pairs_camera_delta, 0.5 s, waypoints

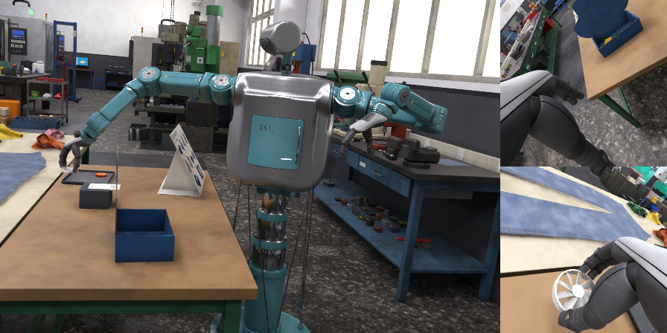R -714 2 1893, -21 97 7, -81 -22 55, 61, tips 15 9 124, 21 85 125, 4 85 125. L 331 -35 1482, -9 98 20, 89 -1 46, 96, tips 15 12 123, 21 -104 125, 4 -106 125. Base. Camera 577, 9 -98 -20

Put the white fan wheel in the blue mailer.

R: position x=+106 y=+23 z=-52 rotation rx=+1.3 ry=-11.7 rz=-2.6 grip=-15 thumb thumb_x=+1 thumb_y=+19 thumb_z=-2 index index_x=-1 index_y=-12 index_z=-1 middle middle_x=+0 middle_y=-7 middle_z=-1 | L: position x=+0 y=+0 z=+0 thumb thumb_x=+0 thumb_y=+0 thumb_z=+0 index index_x=+0 index_y=-1 index_z=+0 middle middle_x=+0 middle_y=+0 middle_z=+0 | base forward=+0 left=+0 turn_left=+0.0
